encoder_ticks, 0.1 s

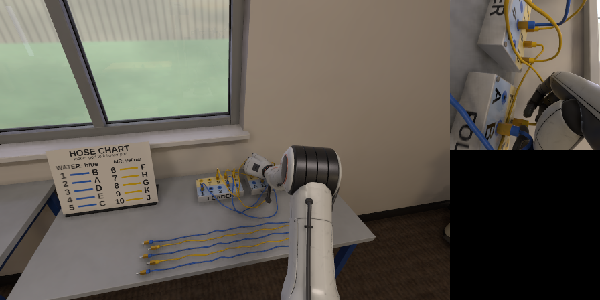R joints 19 43 95 123 35 141, 847 -195 67, 66 -47 -58, 62 78 7, 7, tips 25 46 155, 25 87 157, 9 62 100, -14 57 95, -31 56 81. Torso joints 469. Base. Camera 29 140 774, 82 -15 -56, -18 -98 0
2263,2541,3129,3447,2449,3650,7,25,46,155,25,87,157,9,62,100,-14,57,95,-31,56,81,469,0,0,2048

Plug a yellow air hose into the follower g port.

2263,2540,3129,3448,2451,3648,7,25,46,155,25,86,157,9,62,103,-14,57,95,-31,56,84,469,0,0,2048
